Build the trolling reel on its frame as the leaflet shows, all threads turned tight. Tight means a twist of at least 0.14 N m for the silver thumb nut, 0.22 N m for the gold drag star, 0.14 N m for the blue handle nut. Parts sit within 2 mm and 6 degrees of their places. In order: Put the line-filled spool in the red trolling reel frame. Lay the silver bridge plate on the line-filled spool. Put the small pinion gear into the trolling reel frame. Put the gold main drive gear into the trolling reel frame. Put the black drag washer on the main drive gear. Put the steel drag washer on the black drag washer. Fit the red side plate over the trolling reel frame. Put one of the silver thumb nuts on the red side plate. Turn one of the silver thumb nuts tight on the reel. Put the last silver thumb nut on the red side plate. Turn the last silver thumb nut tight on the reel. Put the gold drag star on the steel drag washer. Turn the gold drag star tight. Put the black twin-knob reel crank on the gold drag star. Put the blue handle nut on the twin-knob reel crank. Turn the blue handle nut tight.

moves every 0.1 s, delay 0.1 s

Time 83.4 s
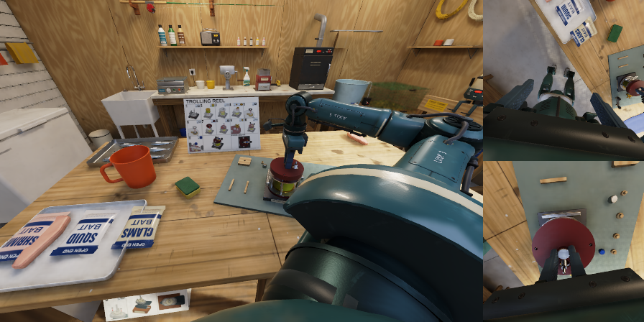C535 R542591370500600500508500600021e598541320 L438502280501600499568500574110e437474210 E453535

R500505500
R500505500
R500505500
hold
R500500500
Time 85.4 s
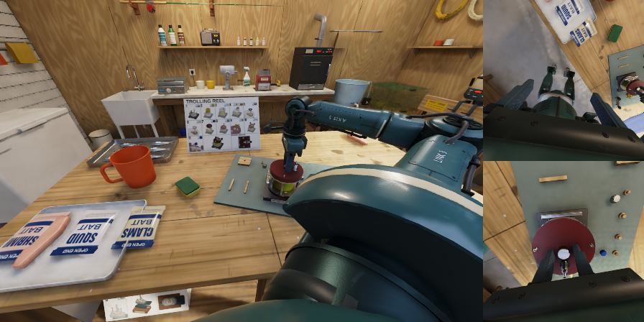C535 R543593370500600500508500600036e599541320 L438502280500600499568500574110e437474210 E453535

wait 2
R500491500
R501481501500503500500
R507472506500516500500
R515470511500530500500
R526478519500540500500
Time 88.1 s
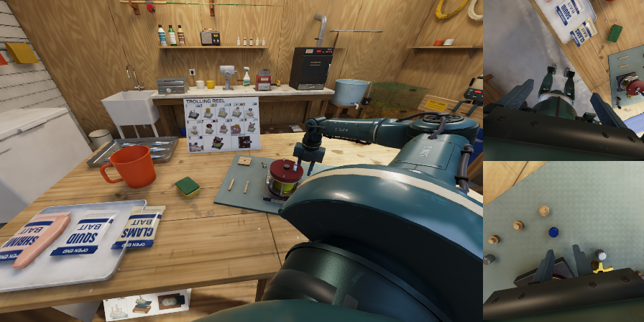C535 R568615389500600500589500454036e597540322 L438502280501600499568500574110e437474210 E453535

R500498499
R501491498e503503497
R503484497500496500500
R506485495503480499500
R509490492505464499500
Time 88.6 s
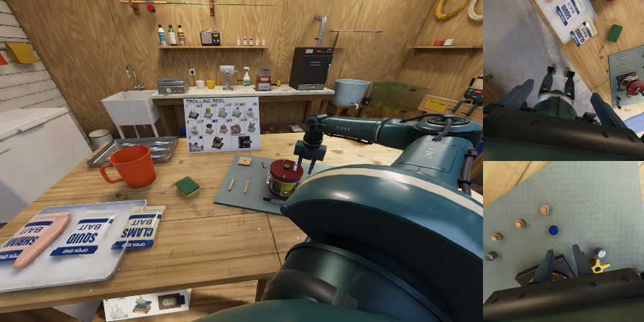C535 R568611388500600500590500456036e598541321 L438502280500600499568500574110e437474210 E453535

R509494490506456500500
R509497490506455500500
R509499490506455501500e512499478
R510499490506455503500e512502477
R510500490506455504500e511503477
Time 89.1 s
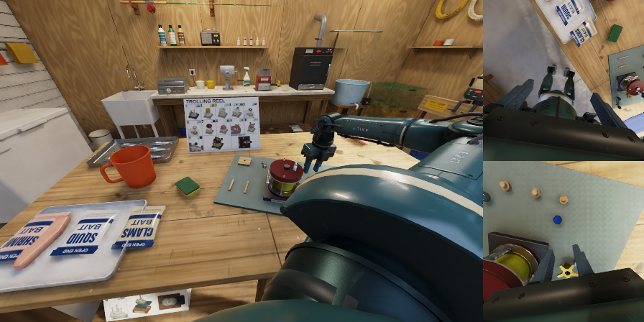C535 R573608383497599510595500530036e604538311 L438502280501600499568500574110e437474210 E453535

R509500490505455504500e508505483
R509501490504454505500
R510501490503454506500
R510501490503455506500
R509501490502455506500e501511499
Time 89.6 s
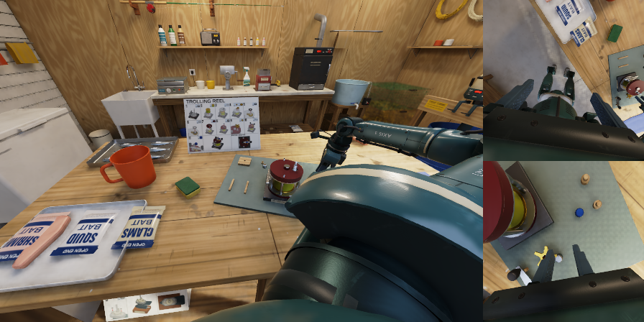C535 R579608378480598508542501591036e608540302 L438502280501600499568500574110e436474210 E453535

R510502490501454506500e498512507
R509503491500456506500e496508511
R508505491499467505500
R507507492499480503500
R505506495500491501500
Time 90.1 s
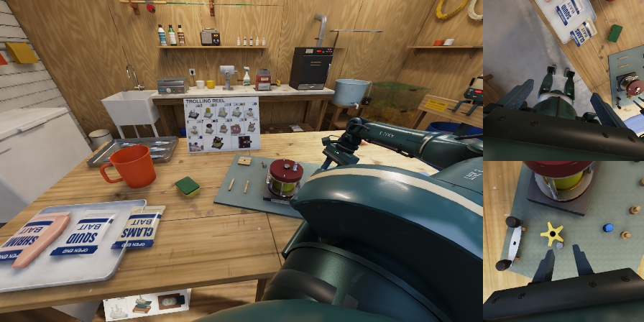C535 R583609373470595490468500595036e608544304 L438502280500600499568500574110e437474210 E453535

R502502499500497500500
hold
hold
R498507499
R497513498
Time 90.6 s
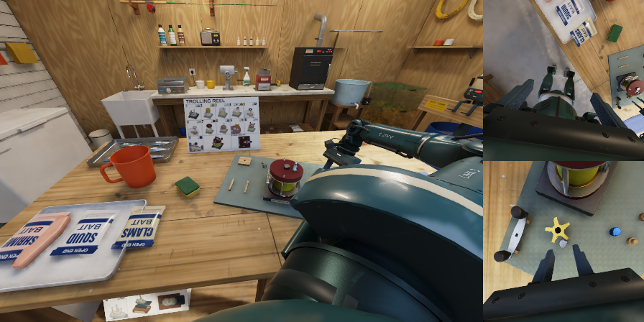C535 R585611372470594487460500592036e607545305 L438502280500600499568500574110e437474210 E453535

R495517497
R494518497
R494516497
R496513498
R498507499
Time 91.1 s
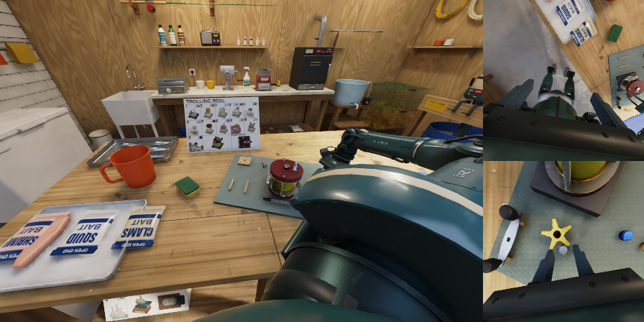C535 R582619370470594487460500592036e607545306 L438502280501600499568500574110e437474210 E453535

R499502500
hold
R500500500500500500464
hold
hold
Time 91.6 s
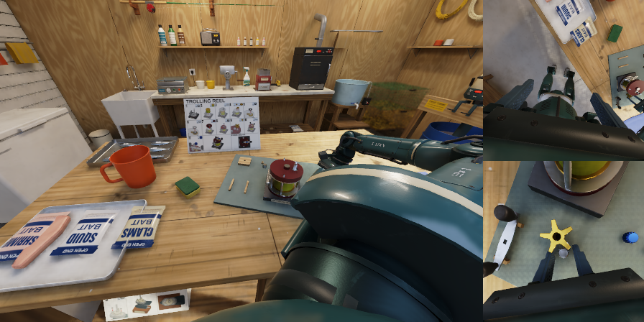C535 R581621370470594487460500592030e607546306 L438502280501600499568500574110e437474210 E453535

hold
hold
hold
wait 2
R503491501
R507481503e502500498
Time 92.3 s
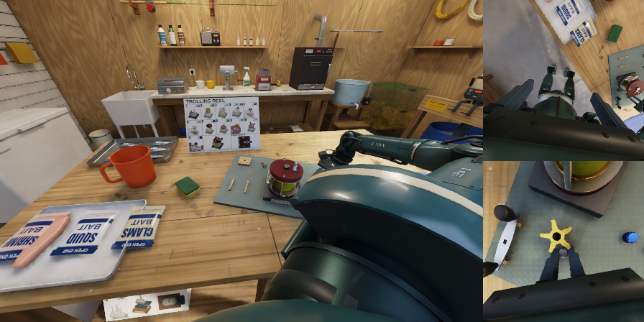C535 R582621370470594487460500592019e607546306 L438502280501600499568500574110e437474210 E453535

R512470505500499500500e500498497
R513462506500498500500e500497498
R510456508500495500500
R503455509500492500500
R491457510500491500500
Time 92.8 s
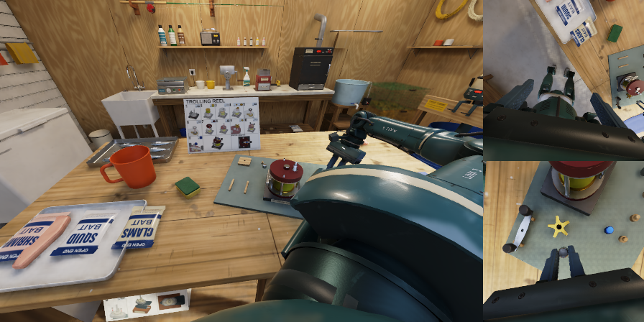C535 R587600374471594485454500589019e606544307 L438502280500600500568500574110e436474210 E453535

R478462510500491500500
R467469510499491500500
R460475509499491500500
R456481509500490500500
R455486509500491500500e485505523
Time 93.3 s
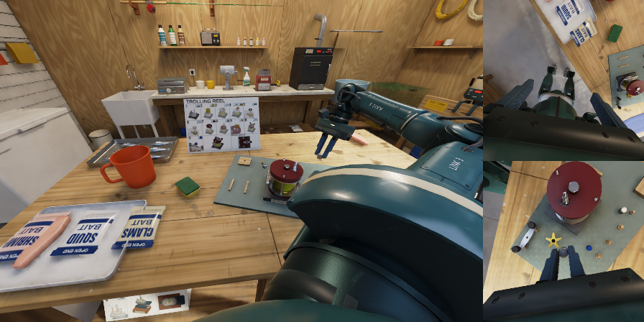C535 R570584379474594480440500580019e601542317 L438502280500600499568500574110e437474210 E453535

R453492508500491500500e483506524
R453497508500491500500
R455503508500491500500
R461509507500493500500
R474513504500495501500
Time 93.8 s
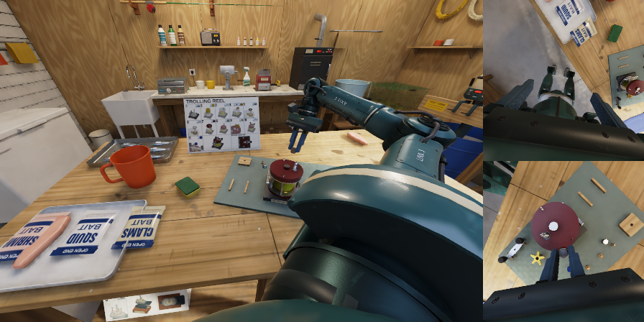C535 R548583383478595476429501570019e593544327 L438502280500600500568500574110e437474210 E453535

R488515502
R497510500
hold
hold
hold
R500501500
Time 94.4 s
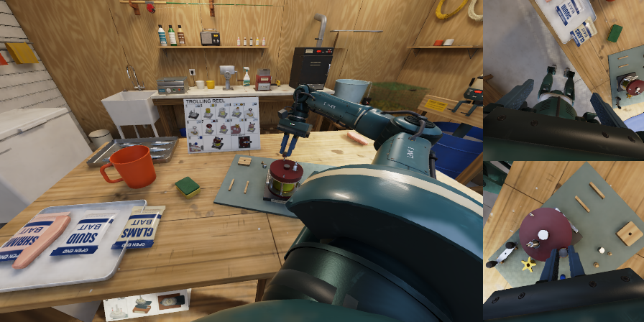C535 R543587383477594476427500568019e590544330 L438502280501600499568500574110e437474210 E453535

R500503499
R499504498
R500505498
R500505499
R500506500
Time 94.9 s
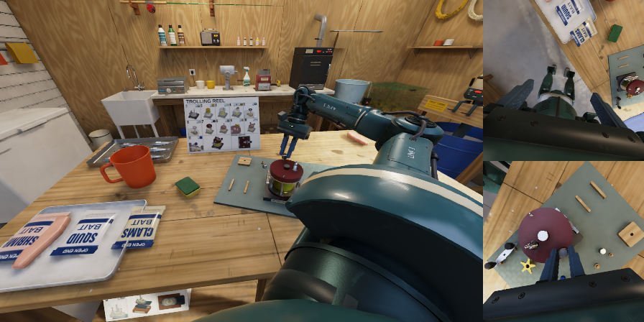C535 R543589383477594476427500568019e591544330 L438502280501600499568500574110e436474210 E453535

R500506500
R500505500
R500503500
hold
R500500500
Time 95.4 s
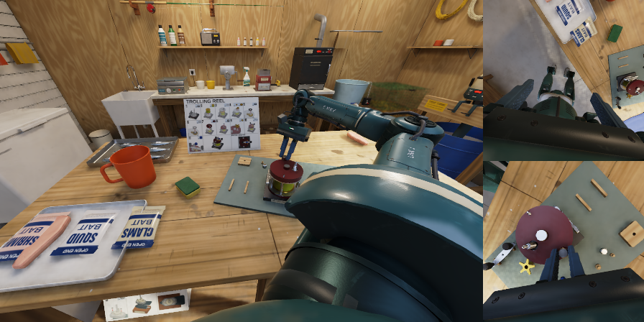C535 R543591383477594476427500568019e591544330 L438502280501600500568500574110e437474210 E453535

hold
hold
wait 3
R499500500500500500510
R499500500500500500508
hold
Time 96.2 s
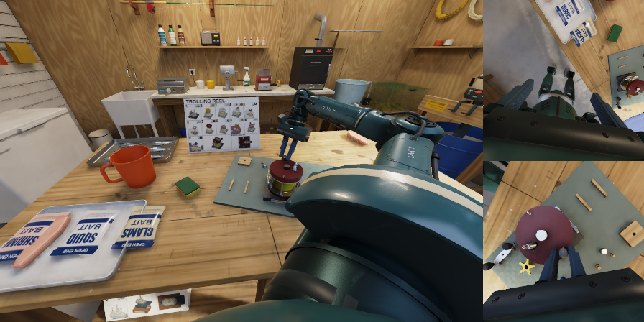C535 R543591383478594476427500568025e591544330 L438502280501600500568500574110e436474210 E453535

hold
R500500500503500497500
R501501500507500494500
R501501500510500491500
R500501500511500490500
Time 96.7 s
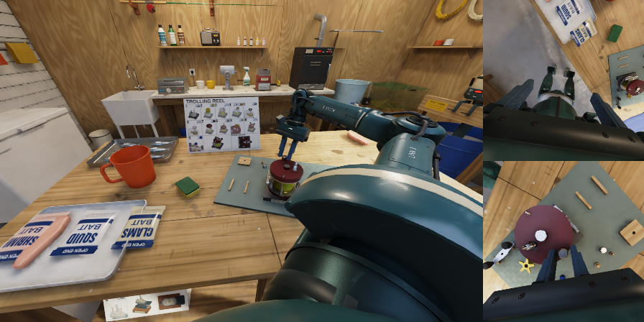C535 R543591383482596480427500568027e591544329 L438502280500600499568500574110e437474210 E453535

R500501500511500490500
R500501500511500490500
R500501500508500492500
R500500500504500496500
hold
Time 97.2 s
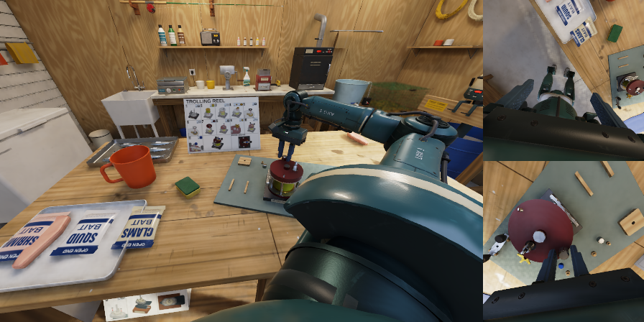C535 R543592383499600499427500568027e593543327 L438502280500600499568500574110e437474210 E453535

R500500500
R500500500500500500473
hold
hold
hold
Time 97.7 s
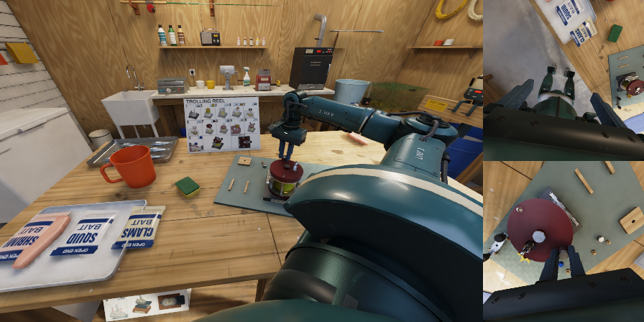C535 R543591383500600500427500568019e593543327 L438502280500600499568500574110e437474210 E453535

hold
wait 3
R500501500500522500500
R500501500500545499500
R500501500500555499500
R500501500500556500500
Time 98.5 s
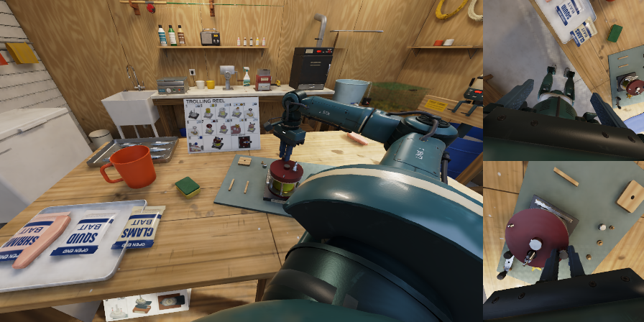C535 R543592383500600500471500596019e593543327 L438502280501600500568500574110e437474210 E453535

R500501500500556500500
R500501500500556500500
R500501500500556500500e501502500
R500501499499556500500
R500501499499555500500
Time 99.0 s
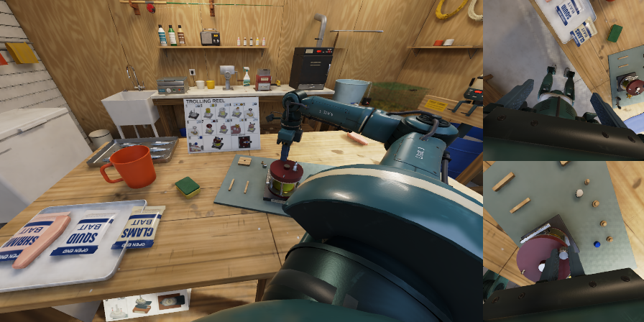C535 R543591383500600501567500574019e593543327 L438502280501600500568500574110e436474210 E453535

R500501499499555499500
R500501499499556499500
R500501499500556500500
R500501499500556500500e502503500
R500501499500556500500
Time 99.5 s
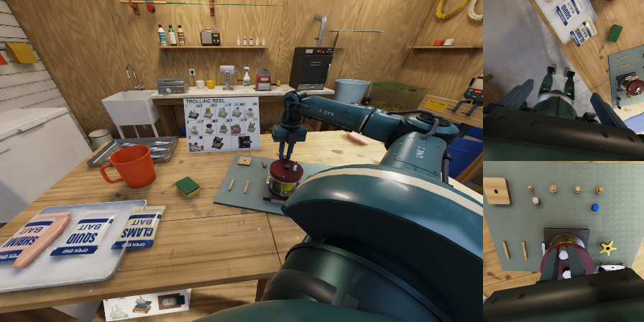C535 R543592383500600500598500482018e593543327 L438502280500600499568500574110e437474210 E453535

R500500499499556499500
R500500499499556499500
R500500499500556499500
R500501499500556499500
R500501499500555500500
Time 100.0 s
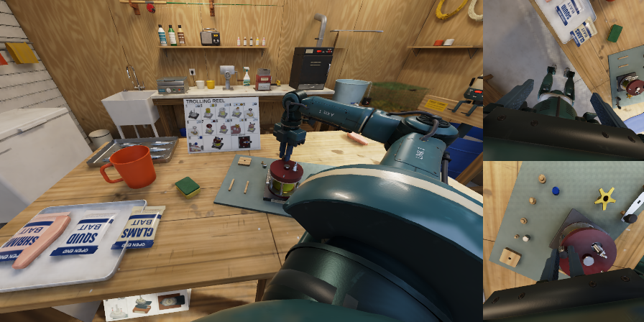C535 R543592383500600500535500407018e593543327 L438502280500600499568500574110e436474210 E453535

R500500499500555500500
R500500499499556500500
R500501499499553500500e500502501
R500500499499533500500
R500500499499512500500
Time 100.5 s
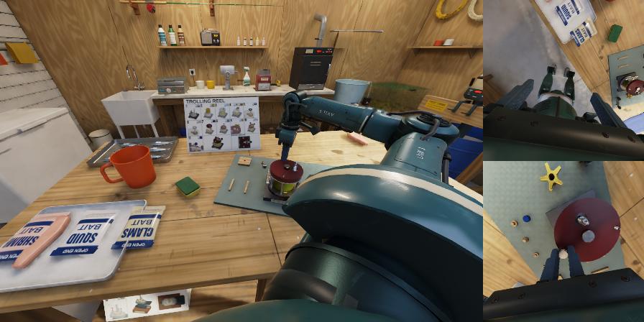C535 R543592383500600501452500412018e593542327 L438502280501600500568500574110e437474210 E453535

hold
hold
R500500498500500500510
hold
hold
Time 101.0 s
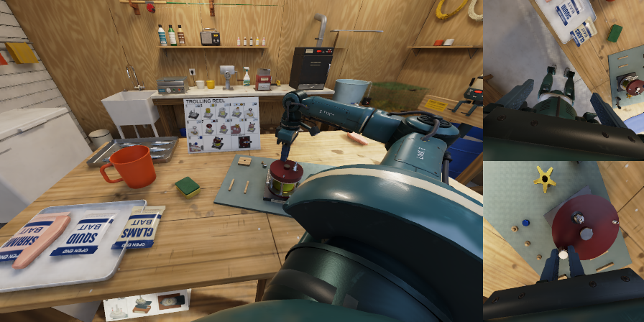C535 R543592383500600501448501415027e593543327 L438502280500600499568500574110e436474210 E453535

hold
R500500501499496500500
R500500501499477500500
R500500500500457500500
R500500500500447500500
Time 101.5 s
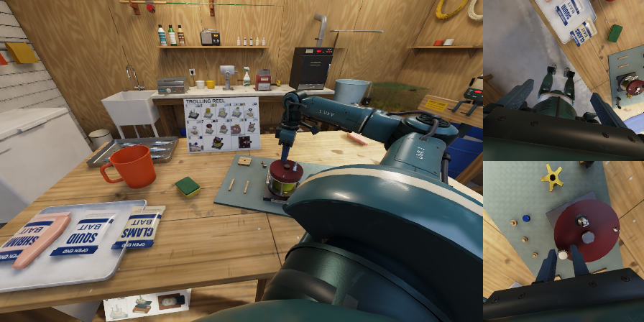C535 R543592383500600500478500403028e593542327 L438502280500600499568500574110e437474210 E453535

R500500500500446500500
R500500501500445501500
R500500501500445501500e501503500
R500500500500445501500
R500500500500445500500
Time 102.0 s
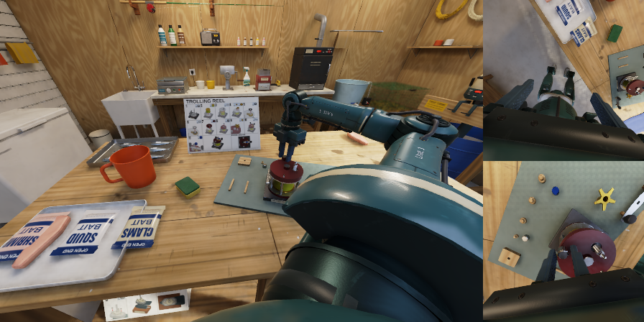C535 R543591383500600500570500429028e593543327 L438502280500600500568500574110e437474210 E453535

R500500500501445500500
R500500500500445501500
R500500500500446501500
R500500501500446500500
R499500501500445500500
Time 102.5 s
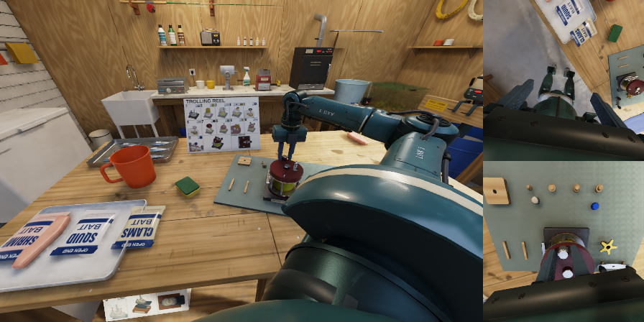C535 R543591383500600500598500521028e593542327 L438502280500600499568500574110e437474210 E453535

R499500500500445500500
R500500500500445501500e502503500
R500500500500445501500
R500500500500445501500
R500501499500445500500
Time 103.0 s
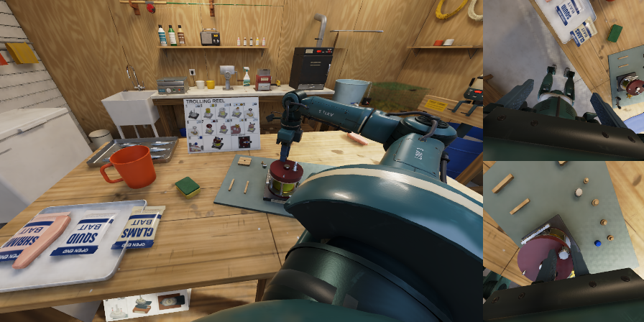C535 R543592383500600500534500594028e593543327 L438502280500600499568500574110e436474210 E453535

R500500500500445500500
R500499500500445500500
R500499500500446501500
R500500499500446501500
R500500500500445500500e501502500
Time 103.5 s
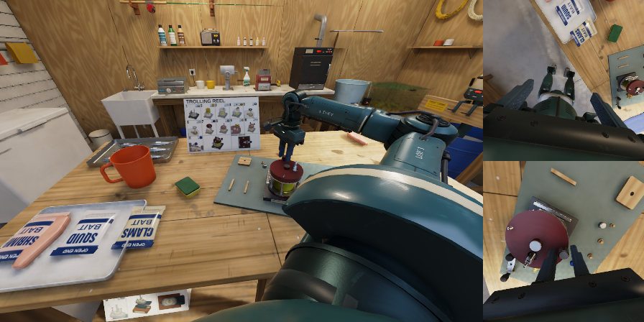C535 R543592383500600500448500585028e593542327 L438502280501600500568500574110e437474210 E453535

R500500500500445500500
R500500500500445500500
R500500500500449500500
R500500500500467500500
hold
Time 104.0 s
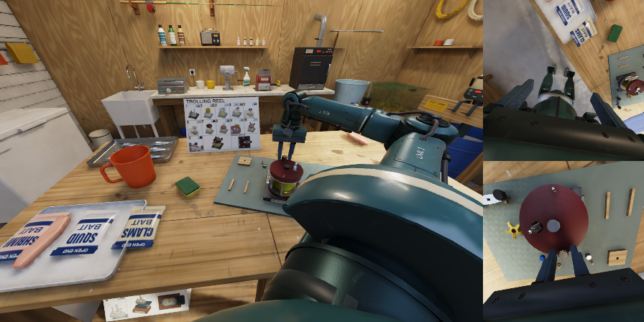C535 R543592383500600500400500507028e593543327 L438502280501600500568500574110e436474210 E453535

hold
R500500500500500500472
hold
hold
hold
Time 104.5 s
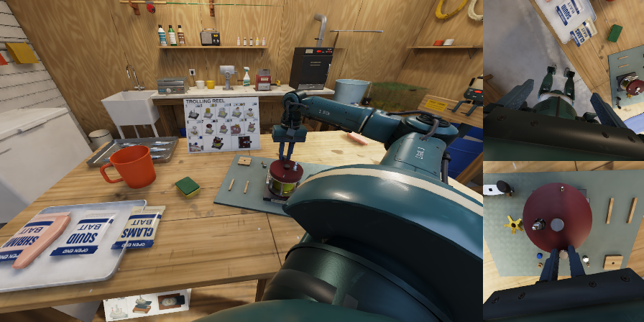C535 R543592383500600500400500502019e593543327 L438502280500600499568500574110e436474210 E453535

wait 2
R499500500500523500500
R499500500500545500500
R499500500500555500500e501502500
R499500500500555500500
R499500500500555500500
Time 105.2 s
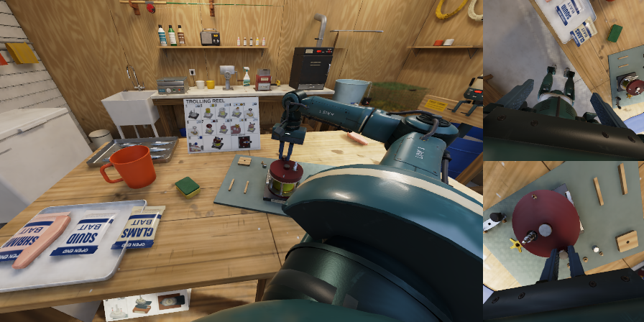C535 R543592383500600500420500560018e593543327 L438502280500600500568500574110e436474210 E453535

R500500500500555500500
R500500500500555500500
R500500500500556499500
R500500500500556499500
R500500500500555500500e500503502
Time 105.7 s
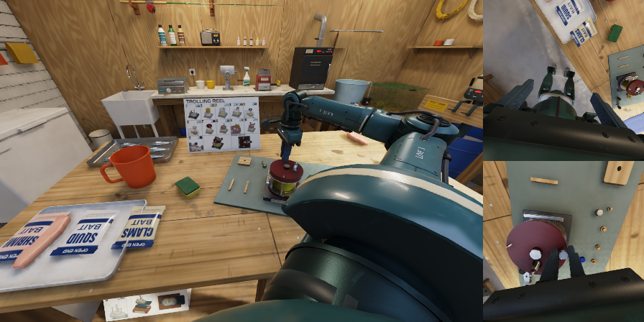C535 R543592383500600500509500600018e593542327 L438502280500600499568500574110e436474210 E453535

R500500500500555500500
R500500500500555500500
R500500499500556500500
R500500499500556500500
R500500499499555500500
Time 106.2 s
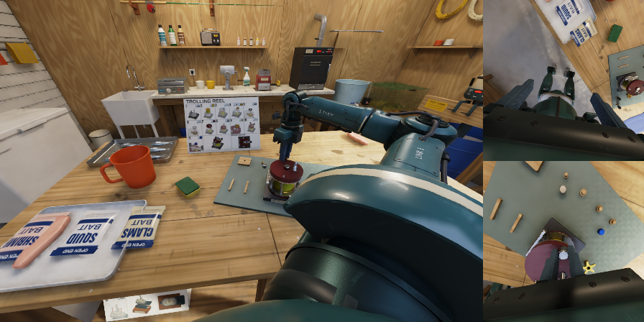C535 R543592383500600500584500554018e593543327 L438502280500600499568500574110e436474210 E453535

R500500499499555499500
R500500499500555499500
R500500499500555499500e501502500
R500500499500555500500
R500500499500555500500
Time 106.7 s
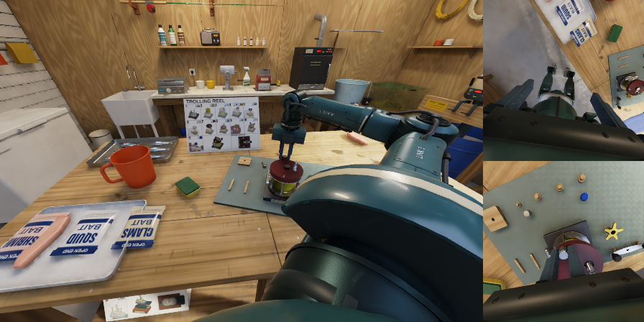C535 R543592383500600501590500457018e593542327 L438502280500600499568500574110e436474210 E453535

R500500499500556500500
R500500499500556500500
R499500499499555500500
R499500499499555500500e501502500
R499500499500555500500
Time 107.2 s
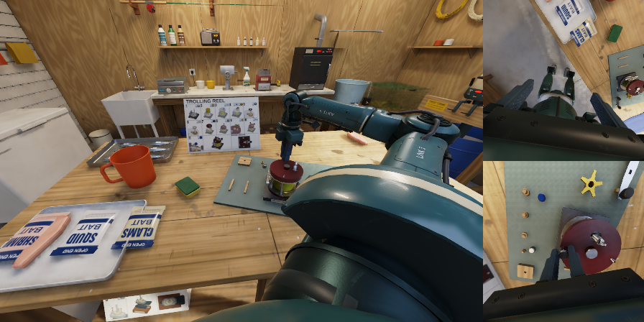C535 R543592383500600500501500400018e593542327 L438502280500600499568500574110e436474210 E453535

R499500499500552500500
R499500499500533500500
hold
R499500499499502500500
hold
